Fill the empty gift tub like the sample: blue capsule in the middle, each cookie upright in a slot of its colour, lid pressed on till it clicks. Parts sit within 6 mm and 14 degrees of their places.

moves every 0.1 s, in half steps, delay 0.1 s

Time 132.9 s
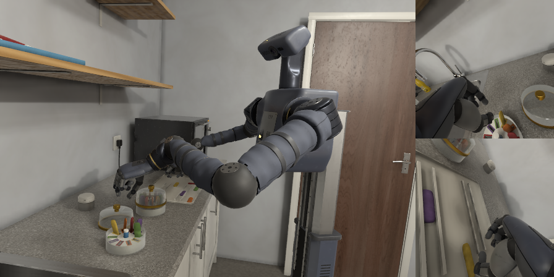C508 R455606606480595524414495449016t518525607i517568608m506544574r490540566l479539560e560542622 L433576457471595513595526519008t515469624i515437626m507456574r491460566l478460559e514543384

R507498517528542506500e523602443 L512478502500550511500
R506500521533550506500 L512478502500560511500
R505502522535552505500 L512476502501566513500e528446452
R504502520535550505500 L512474502501568513500
R504504516527538504500 L510476503501556513500
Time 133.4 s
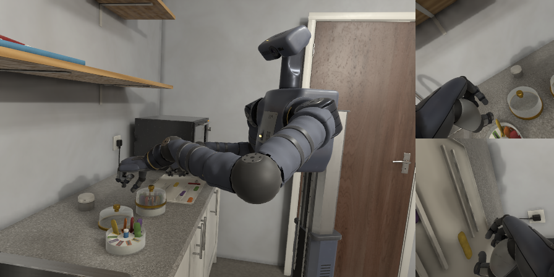C508 R457605612491585552401498485016t518525607i517568608m506544574r490540566l479539560e563562609 L436571458472592527590535474008t515469624i515437626m507456574r491460566l478460559e520535374

R504504509516522502500 L507482501502538510500
R502506506509512501500 L505490502502526506500e493438492
R501506504507508501500 L505490502500524504500e488438498
R501504504506508500500 L503490501499524503500e490454502
R501502502506508500500 L503492501500524504500
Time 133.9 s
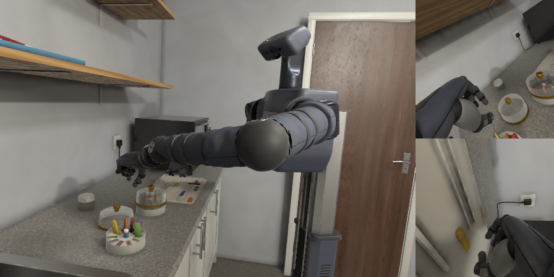C508 R458606614501576565400496506016t518525607i517568608m506544574r490540566l479539560e559572601 L438566459476590537571542444008t515469624i515437626m507456574r491460566l478460559e520518370

R500502500 L505490502500528506500
L508486503500534506500
L510484503499538509500
L510482504500544511500
L511480506500552511500
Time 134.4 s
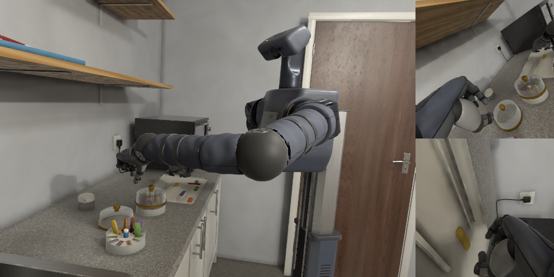C508 R458606615503574567401496510016t518525607i517568608m506544574r490540566l479539560e558573599 L440563460482589542551545427008t515469624i515437626m507456574r491460566l478460559e520525371

L509482507500550511500
L507486506499540509500e474508526
L505492502500526506500e481498516
L504494500501512502500e490498508
hold
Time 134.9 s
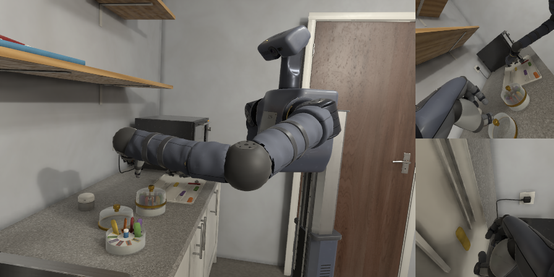C508 R458606615503574567401496510016t518525607i517568608m506544574r490540566l479539560e558573599 L442559462492587548516549414008t515469624i515437626m507456574r491460566l478460559e515531377

hold
hold
R501526502
R501550504501502502500
R503548503
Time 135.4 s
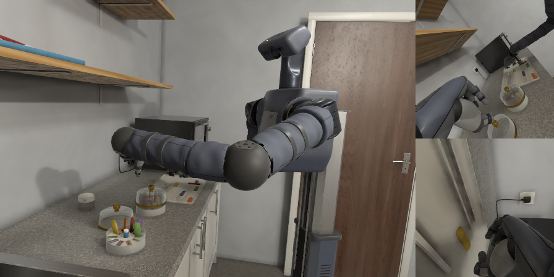C508 R458608615503574567401496510016t518525607i517568608m506544574r490540566l479539560e558573599 L443558461493587548515549414008t515469624i515437626m507456574r491460566l478460559e514531378

R500532500
R500520500
R500514500t500504500i501495500
Rt500505500i501494500
hold
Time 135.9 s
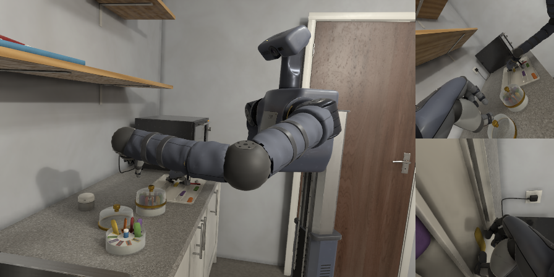C508 R458616615503574567401495510015t516526606i517567608m506544574r490540566l479539560e559576596 L443558461493587548515549414008t515469624i515437626m507456574r491460566l478460559e514531378

Ri500494499
Rt501502500i500494500
Rt501502500 L498500501
Rt501499500i500499500
R503506501499500498500t501502499i500497498m500500499r500500498l500501498
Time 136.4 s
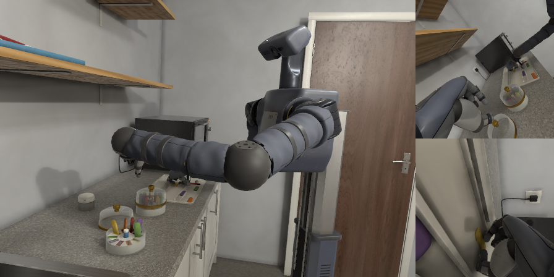C508 R458616615503574567401495510008t516529607i518560609m506544574r490540566l479539560e559576595 L443558461493587548515549414008t515469624i515437626m507456574r491460566l478460559e514531378

R503504501i501497497m500500497r500500497l500500497
R503498501t501504499i501495498
R501492502m500500497r500500497l501500497
R501480502t501502499i501495498m500500497r500500497
R500466496m500500497
R499456481496498500500t500501498i501496498r500501499l500501499
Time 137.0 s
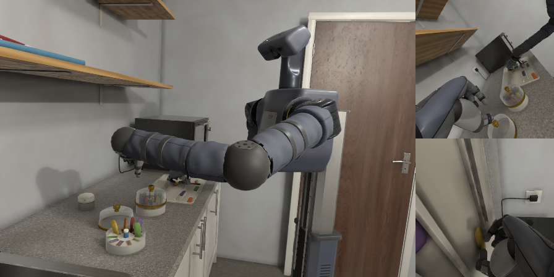C508 R458614615504574567401496510007t517530607i518561609m506544570r490540562l479539556e559575596 L443558462493587548515548414008t515469624i515437626m507456574r491460566l478460559e514531378

R498448458491498499500
R497446428480496499500
R495450403471494497500e473508492
R493456391466492496500e464514484
R493462386464492497500e460520475
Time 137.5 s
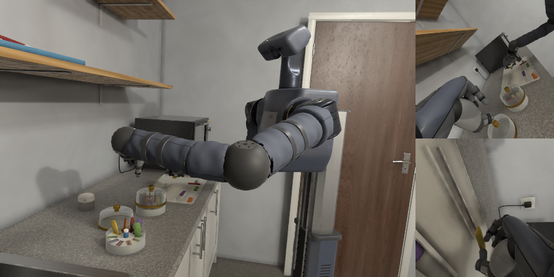C508 R457602600502583556400497508007t518530606i518561609m506544568r490541561l479540555e555575596 L443558462493587548515548414008t515469624i515437626m507456574r491460566l478460559e514531378

R495466386464492497500
R495468386464492497500t499502499
R492472385464492497500r500501499
R492476385462492498500t499501499
R492476385464492497500
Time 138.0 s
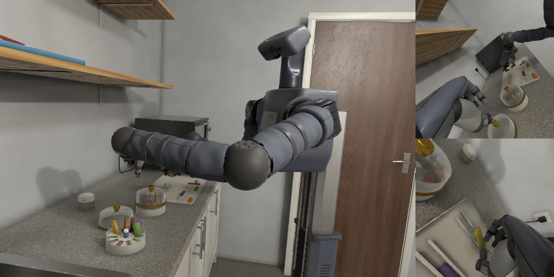C508 R455593568501596527400501500007t517530607i518561609m506544568r490541560l479540555e544582587 L443558462493587548515548414008t515469624i515437626m507456574r491460566l478460559e514531378

R494478384464492497500 L501500504
R494480384464492497500 L507504523
R492484385464492497500 L514508546
R493486386464492497500 L523512573
R493488386464492497500 L528516592498500501500e477502524
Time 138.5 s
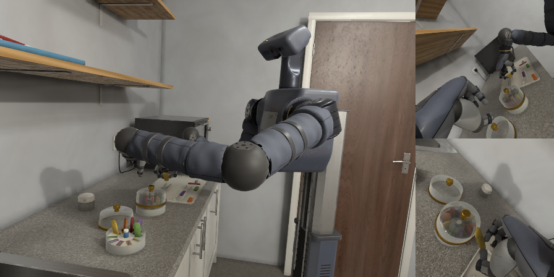C508 R453588535502600494400502492007t517530606i518561609m506544568r490542560l479540555e533587569 L444559466493587548515549414008t515469624i515437626m507456574r491460566l478460559e514532379

R493490391465492499500e483504464 L530518602e473498528
R493494402470492499500e484498492 L529516598e472498533
R495502424476494499500e490496502 L526512580e475498529
R497506445480496499500e500500496 L519508559
R499506470 L510504530
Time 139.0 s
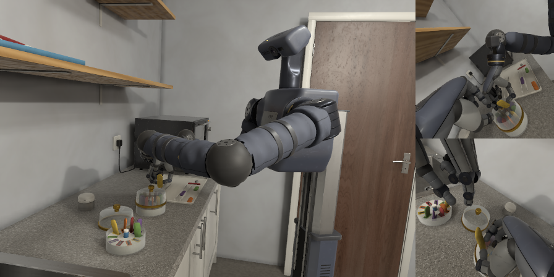C508 R452585507506594466401500484007t517530606i518561609m506544568r490542560l479540555e528588560 L451563491493588547514548413008t515469624i515437626m507456574r491460566l478460559e507532387

R501502491496500500500
R502500499
hold
L500504500500498500500
L497524503500492496500
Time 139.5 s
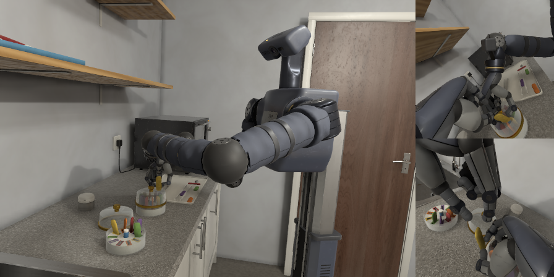C508 R452586503506592462401500483007t517530606i518561609m506544568r490542560l479540555e529588559 L453564495492588547514548413008t515469624i515437626m507456574r491460566l478460559e505531388

L494544507502488488500
L495544509503490490500
L497532510
L499520509
L499512507t500495500i501506500
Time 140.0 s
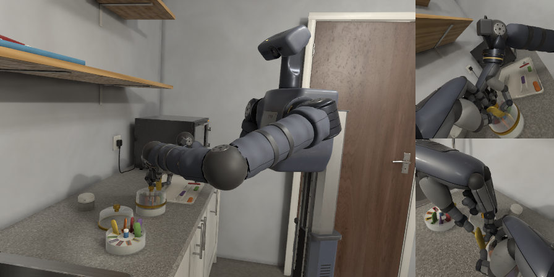C508 R452586503506592462401500484007t517530606i518561609m506544568r490542560l479540555e529588559 L452573496494588548523548415008t515469624i515437626m507456574r491460566l478460559e506536390

Lt500494500
L500502500i501507500
Lt500495500i500507500
Lt500495500i500506500
Lt500495500i501505499
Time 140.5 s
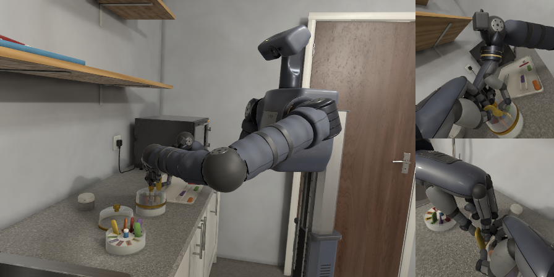C508 R452586503506592462401500484007t517530606i518561609m506544568r490542560l479540555e529588560 L452574497494588548523548415000t515463625i516444626m507456574r491460566l478460559e506537391

Lt501498499i501505499
Lt501494497i502509497m500500498r499500498l501500499
Ri500497498 Lt501493497m500500497r500500497l501500497
Rt500501500i500499500 Lt500492497m500500497
Rt500499500i500501500 Lt500492498m500500497r500500497
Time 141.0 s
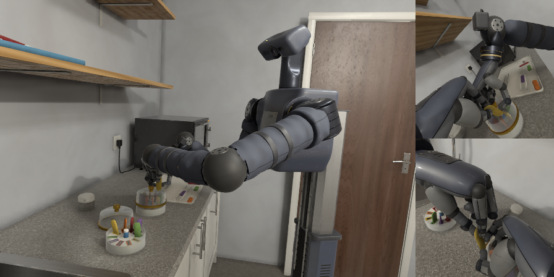C508 R452586503506592461401500484007t517530606i518561608m506544568r490542560l479540555e529588560 L452574497494588548523548415000t515462624i517448626m507456572r490460565l479460558e506537391

Rt500497500i500503500 Lm500500497r500500497l500500498
Rt500494500i499508500m500500502r500500502l500500502 Lm500500497l500500498
Rt500497500m500500504 Lt501492498m500500497r500500497l500500498
Rm500500505r499500503l500500503
Rm500500504
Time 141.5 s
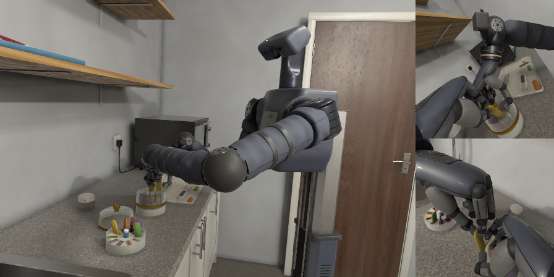C508 R452586503506592462401500484015t517525607i518567608m506544570r490542561l479540556e529588560 L452574497494588548523548415000t515462624i517447626m507456567r491460561l479460554e506537391

R501500502t500499500i500501499r500500502l500500502 Lt502493498m500499499r499499499l500499499
R500496511t500499500r500500502 L501496497
R498492522m500500501l500499501 L501492497
R501492540r500499501 L500488496r500498499
R504496559r500499501 L501488491
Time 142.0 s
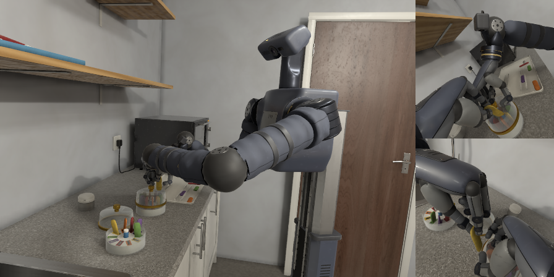C508 R451585505506592461401500484016t517525607i517569608m506544574r490541565l478540559e529588561 L452574497494588548523548415000t515462625i517447626m507455566r490460559l478459553e506537391

R509500581503500503500l501500501 L501486480495494498500
R515504595507502506500 L500486474491484493500e498442475
R517506590507502508500r500500501 L498488473485474489500
R516508578507502508500 L499492477481468484500
R513508570507502508500e525492524 L497494477478464483500e478358511
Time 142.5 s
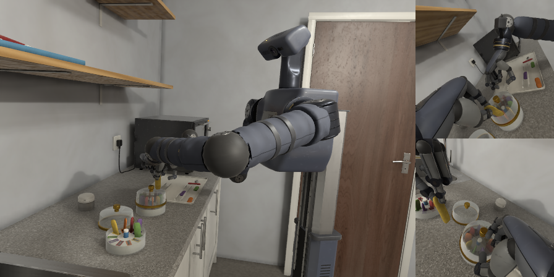C508 R454586526502594465401497484016t517525607i517569607m506544574r490540566l479539560e537586575 L451571491493591541534541415000t515462625i517447626m507455566r490458558l478459553e505525386

R512508568509502505500e542490535 L497496475480464482500e482354529
R512510568507502506500e546484540 L495498472483464479500e492402523
R513510570507502506500e549482536 L496498474485462478500e500468506
R517512573507502508500e551486531 L495500472485458478500e500496500
R519514589510502509500e563480533 L491500463483448474500
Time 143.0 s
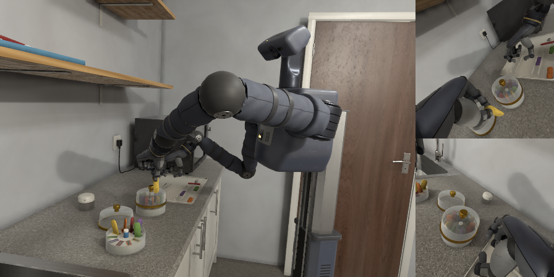C508 R457588545496596471401492486017t517525607i517569607m506544574r490541566l479539560e550583584 L451570484499597523566518427000t515462625i517447626m507455566r490458558l478459553e502498389

R524518607513502510500e570476530 L489502457484440470500
R524520618513502510500e571474525 L489504457488436470500
R524522618511502511500e566474519 L491506456491436473500
R525522615511502511500e560476515 L492508454494436479500
R526524612513504510500 L493508451495434483500
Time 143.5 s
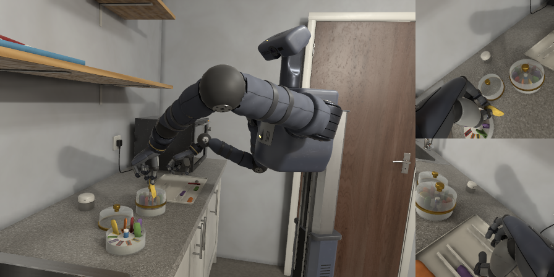C508 R463593574487597481402484486017t517525607i517569607m506544574r490541566l479539560e567577592 L449571473514598515595490472000t515462625i517447626m507455566r490458558l478459553e502494391

R524524613513504510500 L495508450496432489500t502492498
R524526613513502510500 L494510453494432496500e496492510
R524528607511502511500 L495512457492432501500e492486518
R520528593511504511500 L496510458487430505500
R516526571509502507500 L498512458481430507500
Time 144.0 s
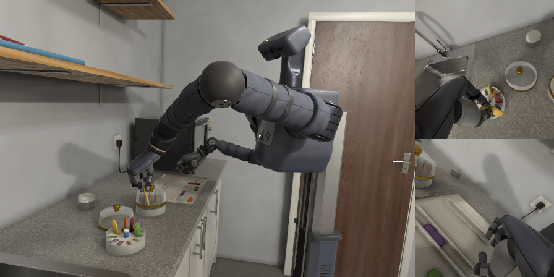C508 R469600605477597491404476486017t517525607i517569607m506544574r490541566l479539560e578571594 L447573460511597519592483534000t515462625i517447626m507455566r490458558l478459553e501492393

R510520546506502504500 L496514458480432508500
R505512522 L496516463477436507500e471504557
L496516469474444504500
L496514480477456503500
L497512488484470502500e483524533
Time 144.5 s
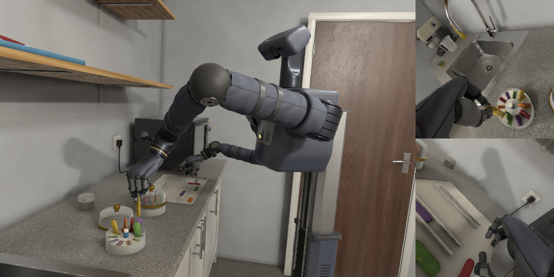C508 R472604616473596496405472487017t517525607i517569607m506544574r490541566l479539560e580571594 L445577449497600502557500582000t515461625i517447626m507455566r490458558l478459553e495493405

L500508494492484501500e491520515
hold
hold
hold
R500514500 L503524501497488497500
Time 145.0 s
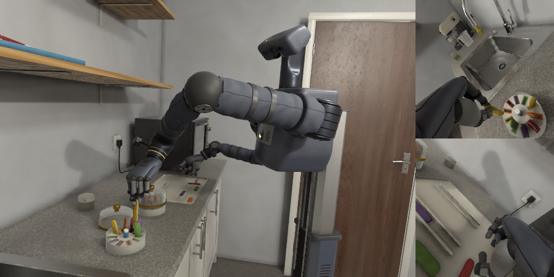C508 R472604616473596496405473487017t517525607i517569607m506544574r490541566l479539560e580571594 L445579446496600494544507590000t515461625i517447626m507455566r490458558l478459553e493496410

R497528499 L503546501496478495500
R497534497500498500500 L500558500499482496500e490552517
R497532499 L499554498e494558502
R499530498501500502500e497510486 L501544497
R501526497e497512488 L501532497
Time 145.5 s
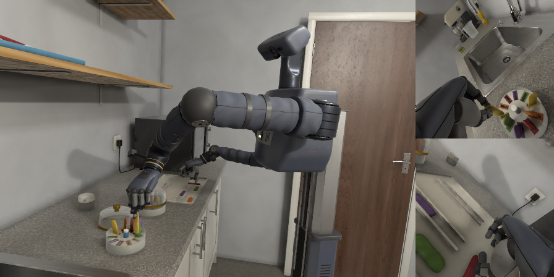C508 R471611616473596496405473486017t517525607i517569607m506544574r490541566l479539560e579572592 L445590447500600492534508594000t515461625i517447626m507455566r490458558l478459553e491507413

R504520499e500510494 L503530501
R499510503e497504499 L501528502
R495506504500502500500 L500526500
R489504504500506500500 L500522500t502494498i500506498e502520499
R481504506500510500500 L498512501t501498499i500502499e503514497
